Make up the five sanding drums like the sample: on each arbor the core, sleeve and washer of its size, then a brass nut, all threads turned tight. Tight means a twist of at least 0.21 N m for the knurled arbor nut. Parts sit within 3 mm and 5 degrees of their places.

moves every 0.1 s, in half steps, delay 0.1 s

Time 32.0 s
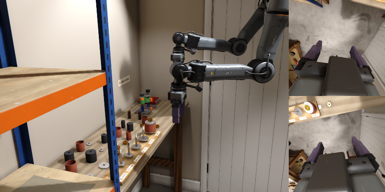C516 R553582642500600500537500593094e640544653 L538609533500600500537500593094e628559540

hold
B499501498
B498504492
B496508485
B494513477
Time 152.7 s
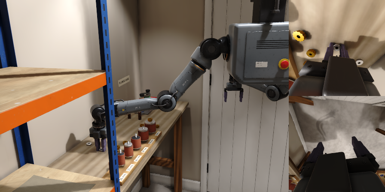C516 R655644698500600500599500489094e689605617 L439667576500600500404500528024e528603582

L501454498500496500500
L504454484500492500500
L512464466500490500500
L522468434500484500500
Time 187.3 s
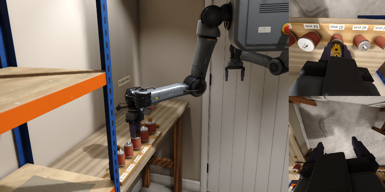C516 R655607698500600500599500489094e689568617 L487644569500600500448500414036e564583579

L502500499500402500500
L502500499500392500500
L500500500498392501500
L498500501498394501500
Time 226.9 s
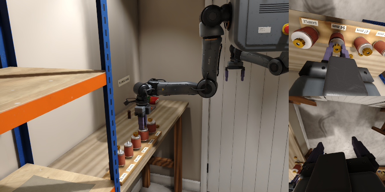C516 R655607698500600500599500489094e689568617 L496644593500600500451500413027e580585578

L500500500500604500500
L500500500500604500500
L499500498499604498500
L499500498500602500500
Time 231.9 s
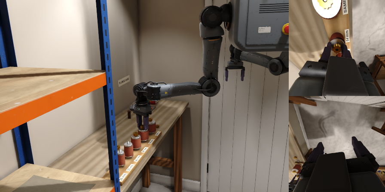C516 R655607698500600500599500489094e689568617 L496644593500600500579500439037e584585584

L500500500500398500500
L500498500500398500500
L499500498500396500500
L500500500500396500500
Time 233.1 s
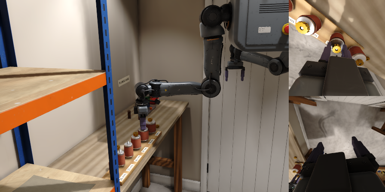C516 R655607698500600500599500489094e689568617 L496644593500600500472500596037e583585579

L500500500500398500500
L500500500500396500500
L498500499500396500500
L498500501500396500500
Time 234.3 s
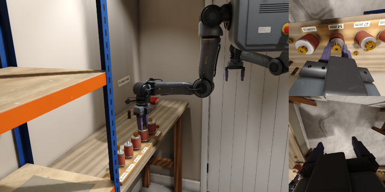C516 R655607698500600500599500489094e689568617 L496643593500600500448500415037e575585577

L500500500500396500500e499498498
L500500500500396500500e495498497
L500500500500398500500e491498496
L500500500500404500500e491498498
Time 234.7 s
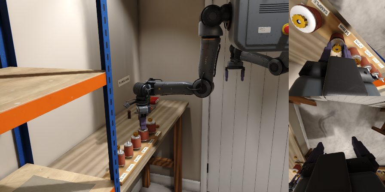C516 R655607698500600500599500489094e689568617 L496643593500600500525500403037e574585577

L500500500500440500500
L500500500500480500500
hold
L500500500499500498478
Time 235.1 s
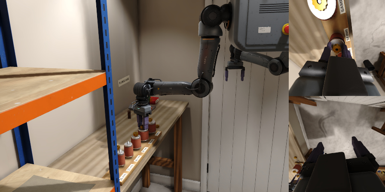C516 R655607698500600500599500489094e689568617 L496644593500600500566501425037e573585577

hold
hold
hold
hold
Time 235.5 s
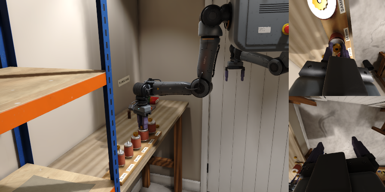C516 R655607698500600500599500489094e689568617 L496643592500600500566500425027e572584576

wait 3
L501500502500546500500
L501500502500592500500
L501500502500606500500
L501500502500608500500
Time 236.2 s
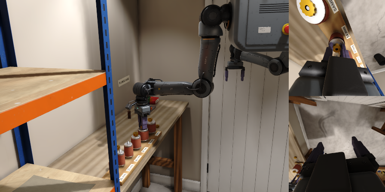C516 R655607698500600500599500489094e689568617 L496643592500600500537500407027e575585577

L500500500502608499500
L500500500502608499500
L500500500500606500500
L500500500500606500500
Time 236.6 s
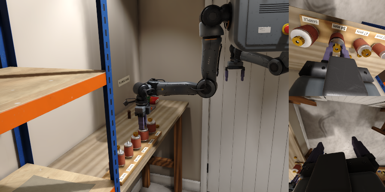C516 R655607698500600500599500489094e689568617 L496644593500600500456500410027e580585578

L500500500502606499500
L500500500502606499500
L499500498500606500500
L499500498500606500500
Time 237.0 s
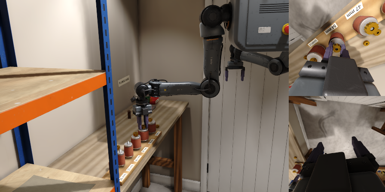C516 R655607698500600500599500489094e689568617 L496644593500600500404500471027e584585579

L499500498500604500500
L498500499500606500500
L498500499500606500500
L498500499500606500500
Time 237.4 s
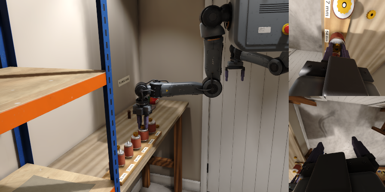C516 R655607698500600500599500489094e689568617 L496644593500600500414500551027e586585580

L498500499500606500500
L498500499500606500500
L496500499500606500500e486498516
L496500501499606498500
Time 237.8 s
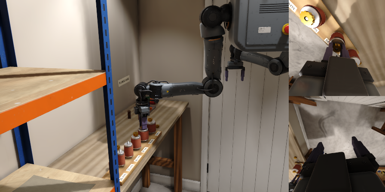C516 R655607698500600500599500489094e689568617 L497644593500600500489500599027e585585583

L496500501500604500500
L496500501500606500500
L496500501500606500500
L496500501502606499500
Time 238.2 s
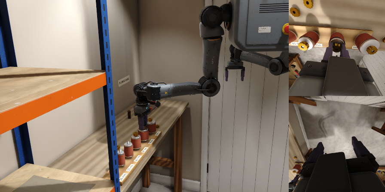C516 R655607698500600500599500489094e689568617 L496644592500600500557500582027e583585584

L497500503502606499500
L497500503500606500500
L499500502500606500500
L499500502500606500500e485500504
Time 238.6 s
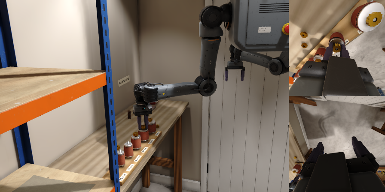C516 R655607698500600500599500489094e689568617 L496644592500600500599500514027e578585586

L499500502500606500500e496500501
L499500502500606500500e500500500
L499500502502606499500e498500501
L501500502502606499500e500498500
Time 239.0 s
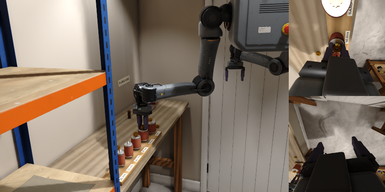C516 R655607698500600500599500489094e689568617 L496644592500600500578500437027e576585586

L501500502500606500500e500500500
L500500500500606500500e501502502
L498500501500608500500e500500500
L498500501500602500500e496500501
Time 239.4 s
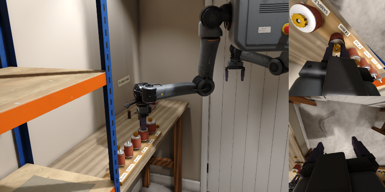C516 R655607698500600500599500489094e689568617 L496644592500600500508500400028e576585587

L500500500500562500500
L500500500500520500500
hold
hold
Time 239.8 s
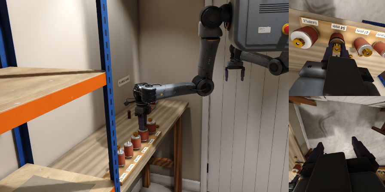C516 R655607698500600500599500489094e689568617 L496644593500600500462500408027e576585587

L500500500500502500515
hold
hold
hold
hold
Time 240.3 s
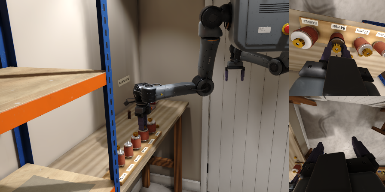C516 R655607698500600500599500489094e689568617 L496644593500600500461500408041e576585587

hold
L500490500500480500500
L500474500500444500500
L496472509500420500500
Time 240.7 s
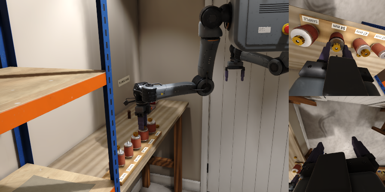C516 R655607698500600500599500489094e689568617 L496642592500600500472500404042e576585588

L489480521500414500500
L483490529500412500500
L481498536500408500500
L481502538498404501500
